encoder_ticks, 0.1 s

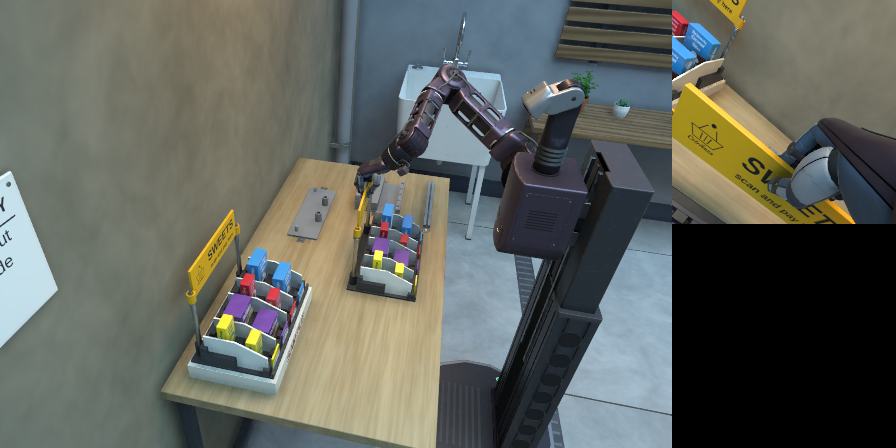R joints 125 30 -116 122 68 -69 98, 485 -44 235, 8 1 -100, 100 -1 8, 1, tips 13 32 104, 20 45 106, 6 45 105, -8 34 51, -16 31 50. Torso joints 673. Base. Camera 343 1122 965, 15 -80 -58, -98 -21 4
3469,2394,728,3436,2825,1263,3162,1,13,32,104,20,45,106,6,45,105,-8,34,51,-16,31,50,673,0,0,2048

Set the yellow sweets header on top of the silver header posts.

3459,2392,725,3439,2812,1264,3172,0,15,53,94,17,34,103,5,35,100,-8,34,51,-16,31,50,674,0,0,2048
